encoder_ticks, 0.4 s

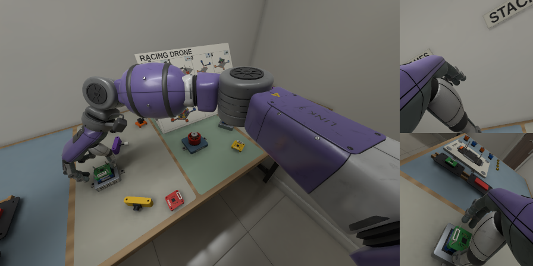R joints 123 3 -92 73 116 -58 -42, 474 182 50, -4 1 -100, -26 97 2, 51, tips 15 13 125, 24 80 125, 6 79 126, -10 40 65. L joints 124 56 -40 116 41 -112 59, 538 321 371, 46 13 -88, -74 -49 -47, 96, tips 15 12 123, 21 -106 124, 4 -106 125, -13 -107 122. Torso joints 315. Base. Head -18 43. Camera 195 -26 381, 70 -23 -68, -31 -95 0
3446,2080,998,2879,3368,1387,1567,51,15,13,125,24,80,125,6,79,126,-10,40,65,3457,2680,1594,3370,2520,769,2720,96,15,12,123,21,-106,124,4,-106,125,-13,-107,122,315,0,0,2048,1843,2538

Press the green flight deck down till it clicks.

3472,2037,993,2850,3374,1395,1582,51,15,14,125,24,80,126,6,79,126,-10,40,66,3459,2679,1594,3369,2520,768,2719,96,15,12,123,21,-106,124,4,-106,125,-13,-107,122,314,0,0,2048,1845,2537
